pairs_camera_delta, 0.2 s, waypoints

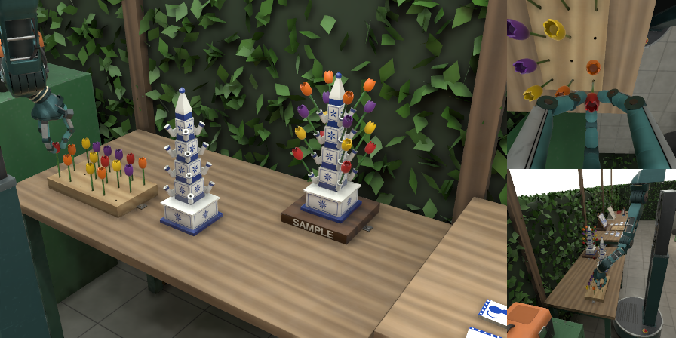R -589 -69 1700, 1 89 45, -90 21 -38, 19, tips 0 -17 152, 17 10 152, -15 8 152. Base. Camera 836, -1 -89 -45

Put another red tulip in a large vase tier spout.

position x=+57 y=-66 z=-15 rotation rx=-5.4 ry=+1.4 rz=+4.7 grip=-14 thumb thumb_x=+0 thumb_y=+8 thumb_z=-3 index index_x=-11 index_y=-7 index_z=-5 middle middle_x=+10 middle_y=-6 middle_z=-5 | base forward=+0 left=+0 turn_left=+0.0
